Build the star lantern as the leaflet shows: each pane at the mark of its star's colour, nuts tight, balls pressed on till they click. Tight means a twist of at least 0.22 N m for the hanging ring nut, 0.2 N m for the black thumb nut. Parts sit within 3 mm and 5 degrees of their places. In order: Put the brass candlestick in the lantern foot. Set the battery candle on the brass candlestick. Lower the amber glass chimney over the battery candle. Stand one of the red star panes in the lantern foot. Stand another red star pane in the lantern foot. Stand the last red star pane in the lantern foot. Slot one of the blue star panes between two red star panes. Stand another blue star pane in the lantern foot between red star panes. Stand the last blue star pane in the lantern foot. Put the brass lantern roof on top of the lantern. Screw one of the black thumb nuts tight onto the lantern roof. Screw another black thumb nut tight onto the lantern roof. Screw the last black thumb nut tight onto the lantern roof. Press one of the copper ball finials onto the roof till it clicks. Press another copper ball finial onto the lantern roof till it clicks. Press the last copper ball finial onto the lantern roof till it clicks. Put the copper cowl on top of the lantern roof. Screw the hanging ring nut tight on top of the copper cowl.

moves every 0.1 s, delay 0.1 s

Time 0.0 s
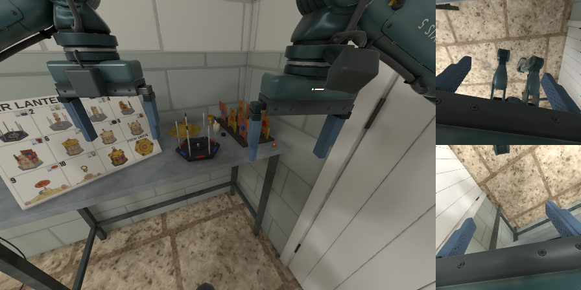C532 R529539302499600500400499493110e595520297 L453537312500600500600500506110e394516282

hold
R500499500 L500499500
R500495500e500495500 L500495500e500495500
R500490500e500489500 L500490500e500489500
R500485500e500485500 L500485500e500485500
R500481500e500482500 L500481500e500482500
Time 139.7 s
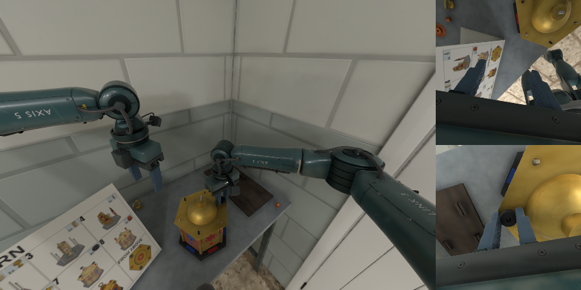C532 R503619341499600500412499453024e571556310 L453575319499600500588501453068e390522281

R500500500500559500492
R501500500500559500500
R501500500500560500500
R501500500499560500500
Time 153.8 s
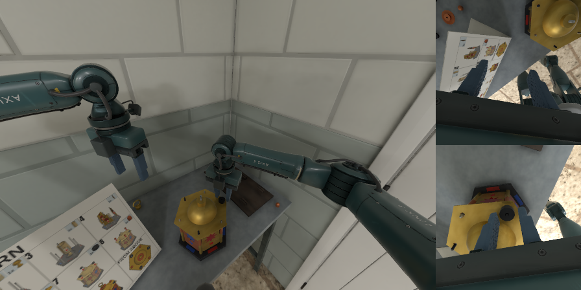C532 R505614341499600500590501457031e572565308 L442568320499600500596500473061e385521275

R548489502 L448519502500470500500e476513471
R555497502 L448519502500470500497e479514472
R558501502 L447519502500470501500
R558501502 L447518502500470501496
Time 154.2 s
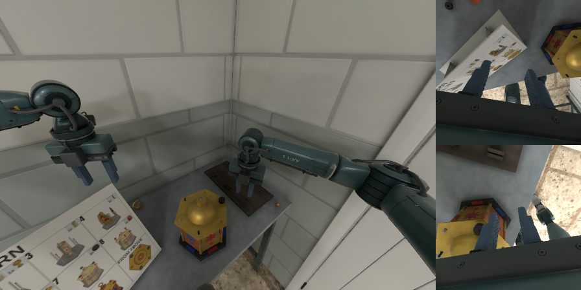C532 R526610343499600500590501457031e588562304 L419576320500600499598500518055e375526263

R557500502 L448519502500470500500
R557502503 L447520502500470500497
R554505503 L447519502500470501500
R548510502 L448519502501470501496
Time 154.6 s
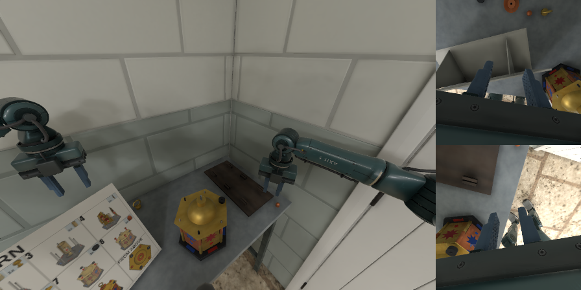C532 R551610344499600500590501457031e605560293 L397584321500600499581500559048e369533254

R531516501 L448519503501470501500
R514519500 L449521502500471500500e497506492
R503512500 L454526502500474500500e498505495
R501504500 L461532502501478501496e499507499
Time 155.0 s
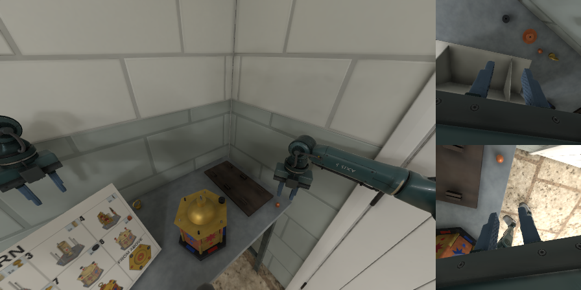C532 R562617344499600500590501457031e612561286 L375594322501600499547500588044e367537249

L472538502501484501500e500508502
R500500500 L482542501500490500500e501509506
L491544501500495500500e502507508
L497545501
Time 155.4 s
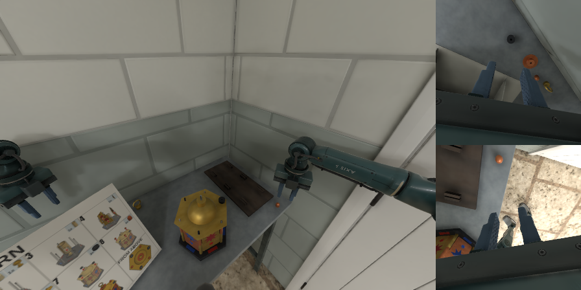C532 R562617344499600500590501457031e612561286 L363611323500600499527501596040e367540250

L500544501
L500544500501500500500
L500544500
L501542500
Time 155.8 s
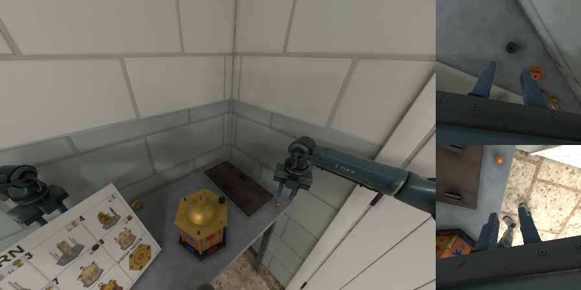C532 R562617344499600500590501457031e612561286 L363630323500600500526500597040e368545254

L501534500
L500524500500500500500
L500512500
hold
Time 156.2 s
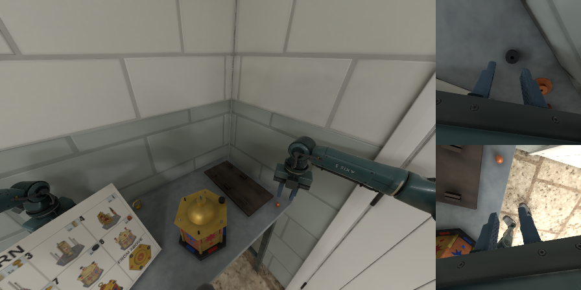C532 R562617344499600500590501457031e612561286 L363643323500600500526500597040e371550259

L500500500
hold
L500501500
L500507501
L499514502
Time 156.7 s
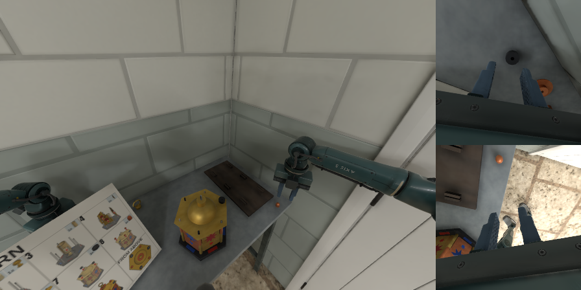C532 R562617344499600500590501457031e612561286 L363644323500600500526500597040e371550259

L499519504
L498520503
L498517503
L498513502
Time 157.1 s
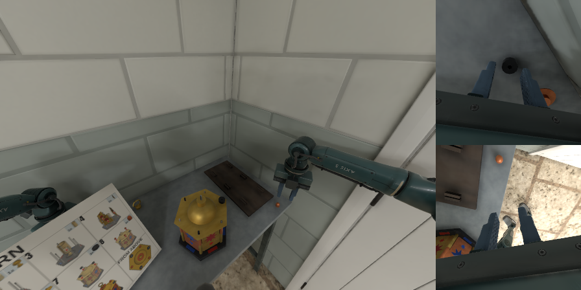C532 R562617344499600500590501457031e612561286 L362652324500600500526500597040e373554263

L499508502
hold
hold
L500499500500500500477
hold
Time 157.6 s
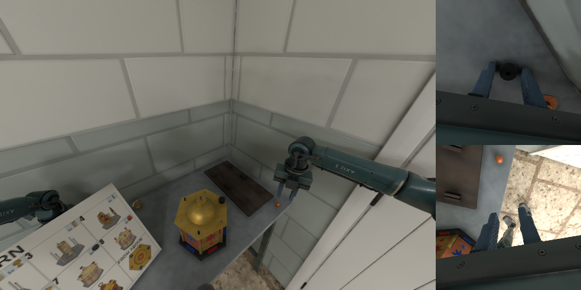C532 R562617344499600500590501457031e612561286 L362655325500600500526500597040e374557265

hold
hold
hold
hold
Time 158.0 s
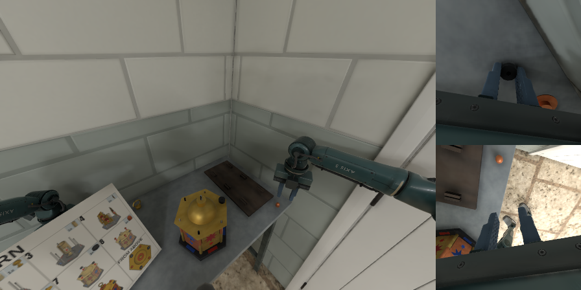C532 R562617344499600500590501457031e612561286 L362654325500600500526500597023e374557265

hold
L500500500500500500490
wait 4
L500488500
L500475500e494484494
L499462500
L500455500
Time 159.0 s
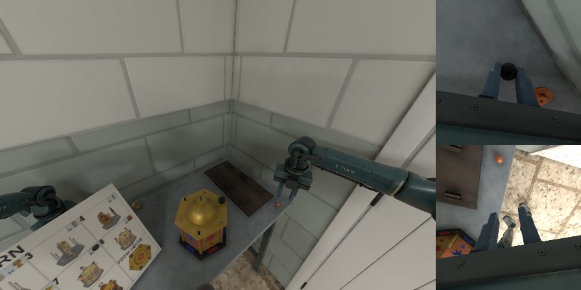C532 R562617344499600500590501457031e612561286 L362647325500600500526500597023e373554263

L500451500
L499450499
L499450499
L500449500500499500500
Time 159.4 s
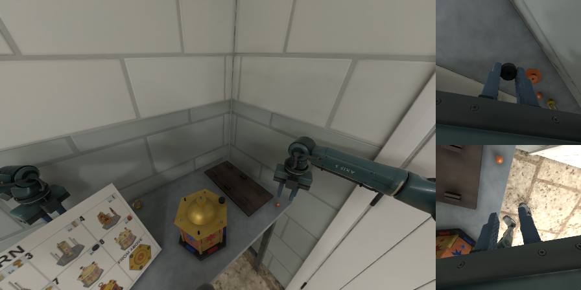C532 R562617344499600500590501457031e612561286 L362626324500600500526500597023e369545256

L500450500
L502450500500499500500
L508451499499495500500e499487493
L516453498499489500500e500486496
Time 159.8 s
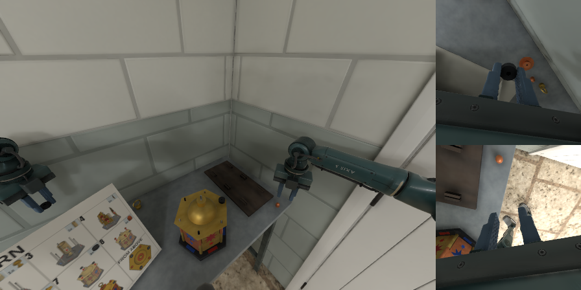C532 R562617344499600500590501457031e612561286 L363604324500600501524499597023e367540251

L530461497500480500500
L541470496500472500500
L549479495500467500500
L554487494500463499500
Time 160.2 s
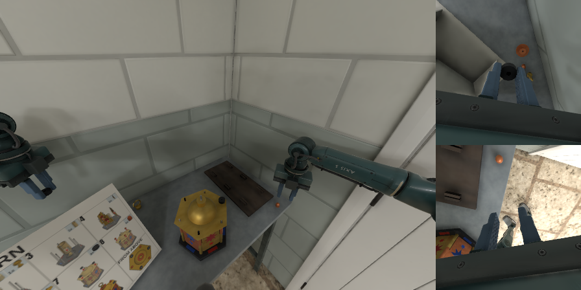C532 R562617344499600500590501457031e612561286 L377589323499600500491500600023e367536249

L557490494500462499500
L557491494500462499500e506489513
L556491494500462499500e507487514
L556491494500461499500e509486517
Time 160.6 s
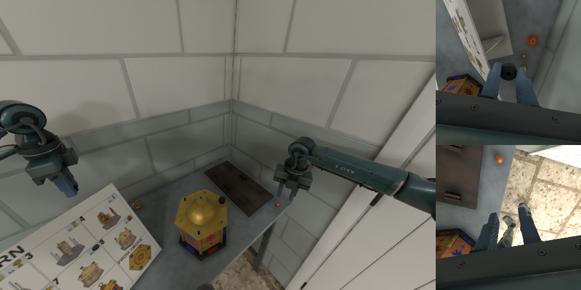C532 R562617344499600500590501457031e612561286 L401584320499600500439499579023e369533252

L556491494500461499500e512485521
L557491494500462499500e515483524
L557490494501462499500
L556490493500462499500
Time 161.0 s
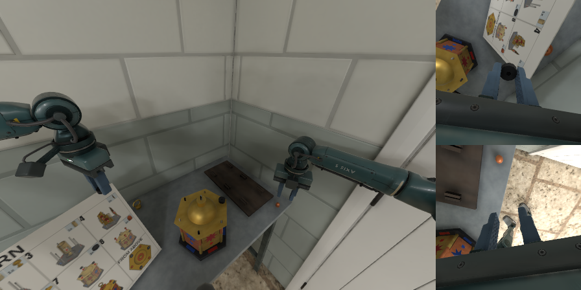C532 R562617344499600500590501457031e612561286 L425580317499600500406499533023e374526261

L556491493500461499500
L556491494500461499500e530477528
L557490494500462499500e534475526
L556490493500462499500e538476525
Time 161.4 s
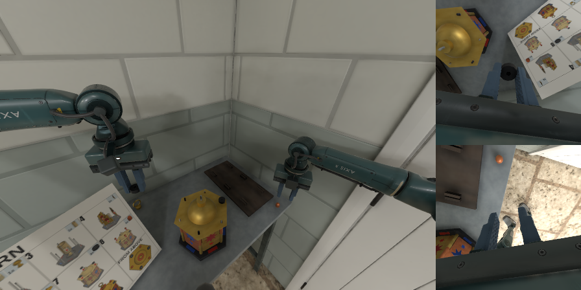C532 R562617344499600500590501457031e612561286 L449576315499600500403500477023e385517273

L556492493500461499500e541477523
L555495494500462499500
L550507495500466499500
L543520495500471499500
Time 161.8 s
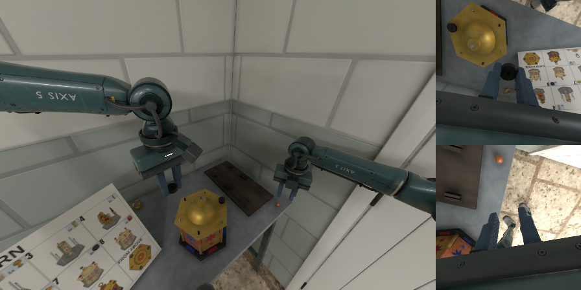C532 R562617344499600500590501457031e612561286 L473573312500600500430500429023e403507284

L528534497500480499500
L514542499500489499500
L504546499
L501545500
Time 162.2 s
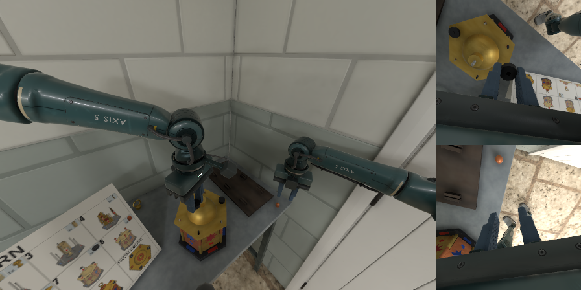C532 R562617344499600500590501457031e612561286 L484588311500600500450500413023e416508291

L500545500
L500543500e510517511
L499535500
L499525500
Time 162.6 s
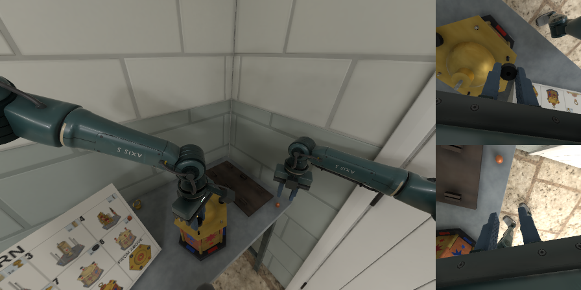C532 R562617344499600500590501457031e612561286 L484608311500600500450500413023e419517296

L500513500
hold
hold
hold
L498504501500500501500
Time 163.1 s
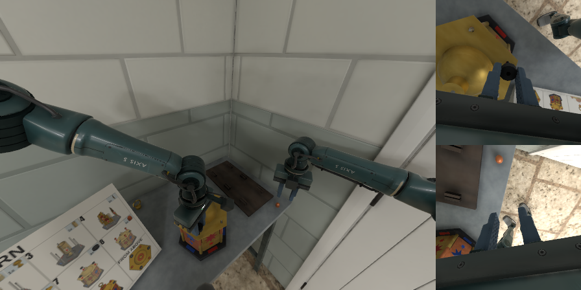C532 R562617344499600500590501457031e612561286 L484613311500600500450500413023e421520298

L497508502
L498507502
hold
hold
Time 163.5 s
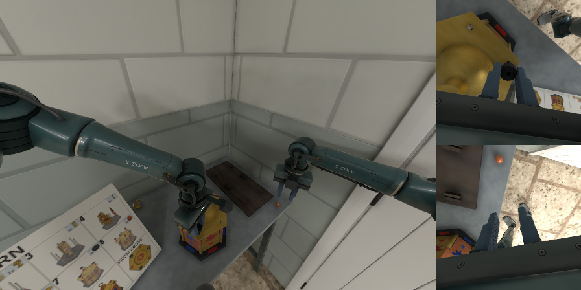C532 R562617344499600500590501457031e612561286 L483615311499600500451500413023e421521299

hold
L501501499
L501503499
L501505499
L500505500
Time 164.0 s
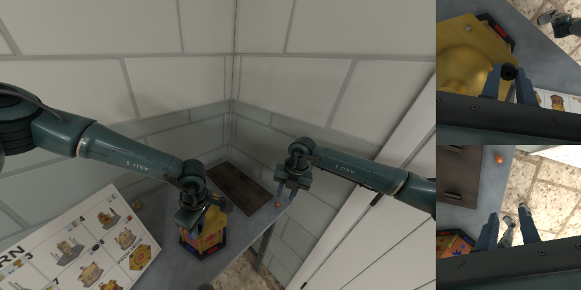C532 R562617344499600500590501457031e612561286 L483616311499600500450500413023e422522299

L500505500
L500500500
hold
hold
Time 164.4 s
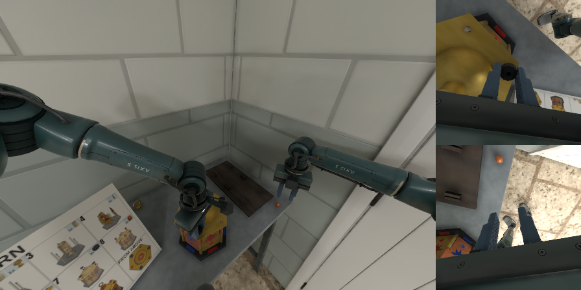C532 R562617344499600500590501457031e612561286 L484617311499600500450500413023e422522299

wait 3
L499497501
L499495501
hold
L500499501
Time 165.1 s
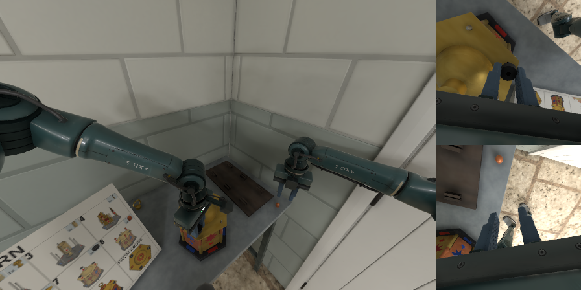C532 R562617344499600500590501457031e612561286 L483615311499600500450500413023e421522299

hold
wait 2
L500501499
L500503499
L500504499
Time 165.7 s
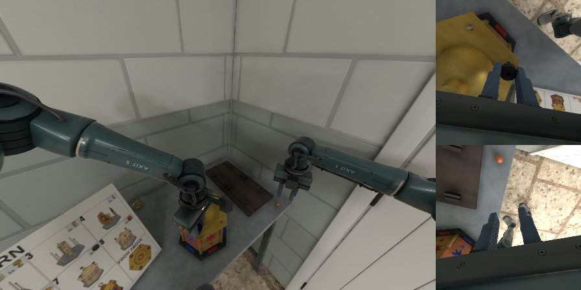C532 R562617344499600500590501457031e612561286 L483615312499600500451500413023e421522299

L500505500
L500505500
L500505500
L500505500
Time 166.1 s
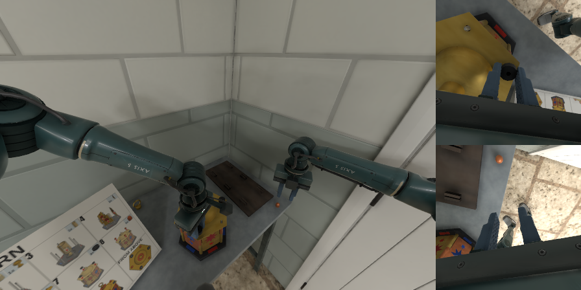C532 R562617344499600500590501457031e612561286 L483617311499600500450500413023e422523299

L500505500
L500504500
hold
L500500500
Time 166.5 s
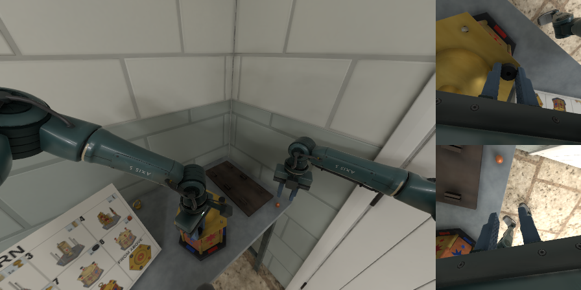C532 R562617344499600500590501457031e612561286 L483619311499600500450500413023e422524300

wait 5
L500500499500523501504
L500500499500546501500
L500500499499555500500
L500500499499556500500
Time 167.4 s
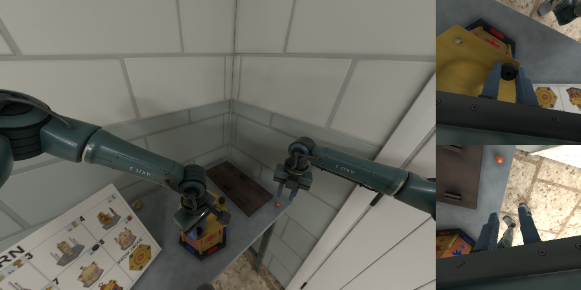C532 R562617344499600500590501457031e612561286 L483619311499600501425499434023e422525300

L500500499499555500500
L499500499499555500500e499502500
L499500499499556500500
L499500499500556501500
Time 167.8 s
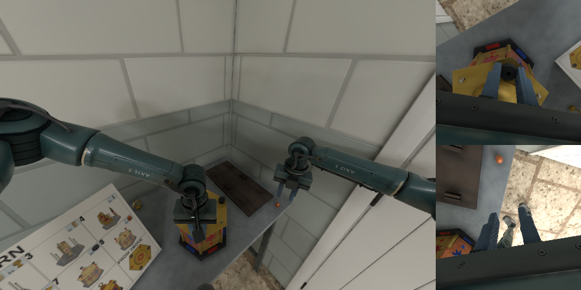C532 R562617344499600500590501457031e612561286 L483619311499600500401499511023e420527300

L499500499500555501500
L499500499499555500500
L499500499499555500500
L499500499500556501500e499500500
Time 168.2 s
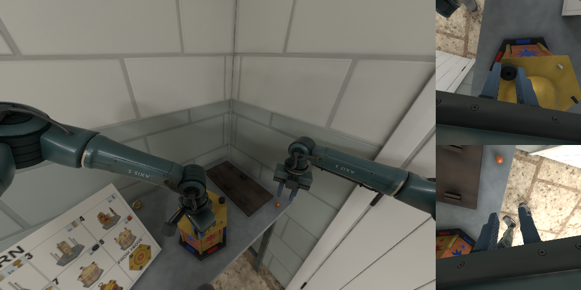C532 R562617344499600500590501457031e612561286 L483619311499600500442500581023e419529300

L499500500500556501500
L499500500499556501500
L499500500499555500500
L499500500499555500500
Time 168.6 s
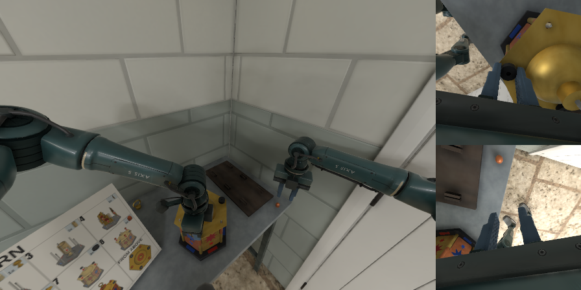C532 R562617344499600500590501457031e612561286 L483619311499600500521500598023e419531300

L499500500500555501500e500500500
L499500500500556500500
L499500500500556500500
L499500500500555501500
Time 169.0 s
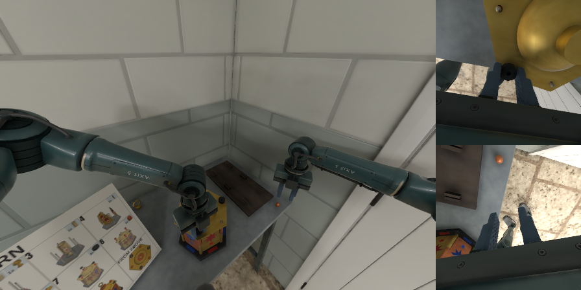C532 R562617344499600500590501457031e612561286 L483619311499600500587501550023e418532300

L499500500500556501500e500499500
L499500500499556501500
L499500500499555501500
L499500500500556500500
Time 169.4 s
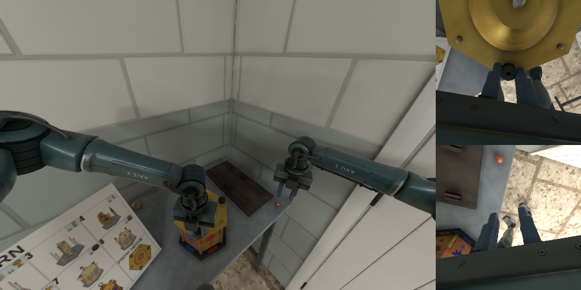C532 R562617344499600500590501457031e612561286 L483619311499600500595501470023e417532300

L500500500500556500500e499500500
L500500500500547500514
L500500500500508500507
L500500500500465500500
